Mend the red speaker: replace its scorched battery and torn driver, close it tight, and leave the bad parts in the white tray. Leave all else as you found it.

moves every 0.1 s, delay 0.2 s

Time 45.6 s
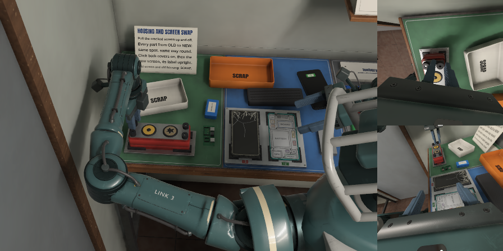C550 R570717431415552506507500600078e688667416 L461738442500600500554500584021e457691368

L500499500500556501500
L500500500500556500500
L500501500500555500500
L500500500500556500500e500499499
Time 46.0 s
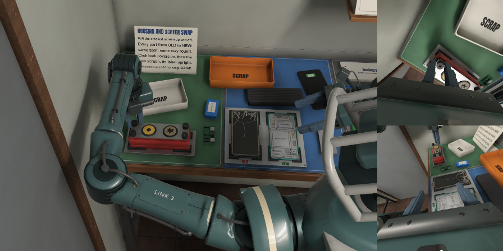C550 R570717431415552506507500600078e688667416 L461738442500600500599500516021e457691368

L500500500500556501500
L500499500500556501500
L500500500499556500500
L500501500499555500500e500500500
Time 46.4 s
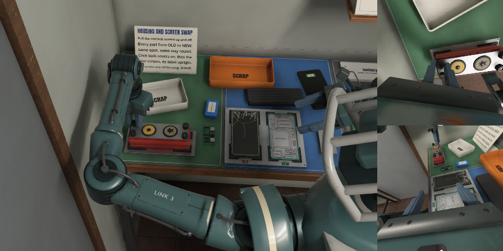C550 R570717431415552506507500600078e688667416 L461738442500600500578500437021e457691367

L500500500500556501500
L500500500500556501500
L500501500500555500500e500500499
L500500501500556500500
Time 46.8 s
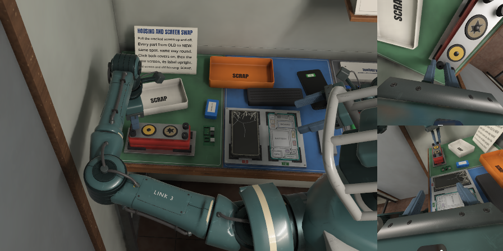C550 R570717431415552506507500600078e688666417 L461738442499600500506500400021e457692368

L500499500500555500500
L500500500500555500500
L500500500500556500500e500499498
L500500500500553501500
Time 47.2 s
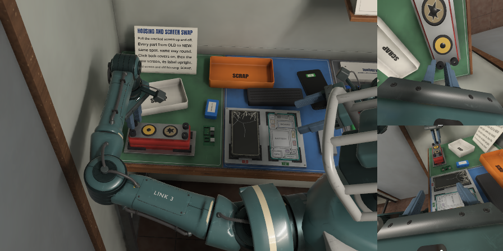C550 R570717431415552506507500600078e688667416 L461738442500600500430500428021e457692368

L500499500500532501500
L500500500500508500490
L500501500500479499500
L500501500500456499500
